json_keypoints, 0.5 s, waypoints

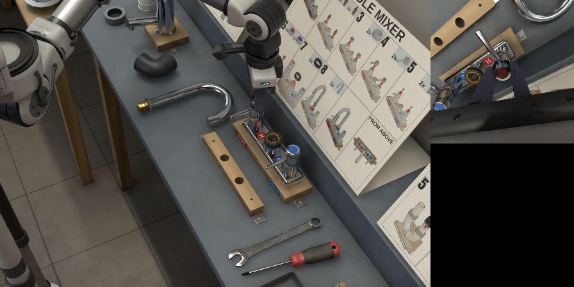R 714 -105 128, 0 0 -100, 34 94 0, 26. Base. Camera 214 -896 1108, 29 57 -77, 90 -45 0
{"arm": {"points": [714.6, -105.4, 247.8, 706.6, -126.8, 127.8, 722.3, -83.5, 127.9]}, "base": [0.0, 0.0, 0.000]}

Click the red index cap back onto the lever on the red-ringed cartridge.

{"arm": {"points": [714.2, -105.5, 238.5, 710.7, -114.7, 118.5, 717.5, -95.9, 118.5]}, "base": [0.1, 0.0, 0.000]}
